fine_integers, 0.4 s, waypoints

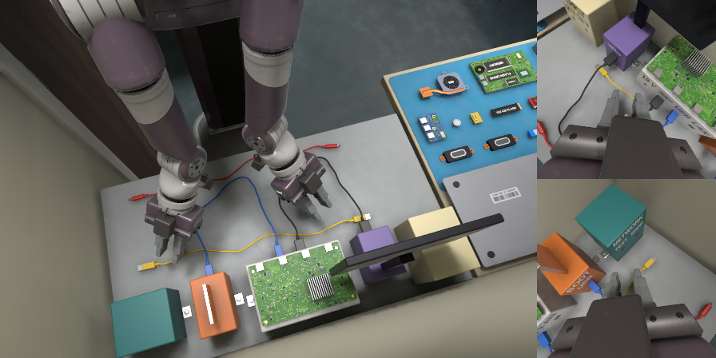R 521 -227 99, 50 -40 -77, -62 -78 1, 26. L 518 90 100, 54 36 -76, 56 -83 1, 26. Base. Camera 684 -57 813, -34 8 -94, 27 96 -1
52140,-22721,9874,26062,-9037,9328,2572,51756,9040,10013,-26533,-8216,-9732,2572,0,0,0

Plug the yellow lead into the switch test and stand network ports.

51169,-25838,9646,22392,-14152,7988,2572,50705,14411,10198,-23316,-13014,-8499,2572,-3,1,0
